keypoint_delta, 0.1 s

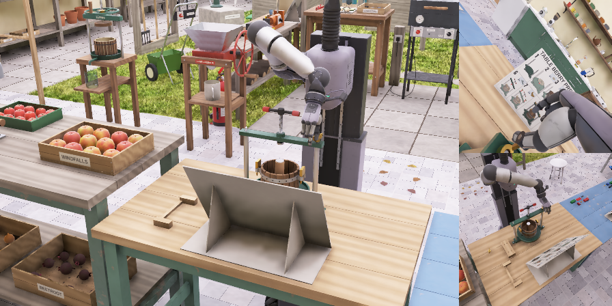R 254 664 1603, 0 100 -1, -40 -1 -92, 27, tips 18 12 105, 13 66 105, 6 36 62, -9 34 55. Base. Camera 938, -1 40 92, 100 2 0

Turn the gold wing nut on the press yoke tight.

R492501524497499495500499503t495504499i500500500m500500500r500500500 B500500500
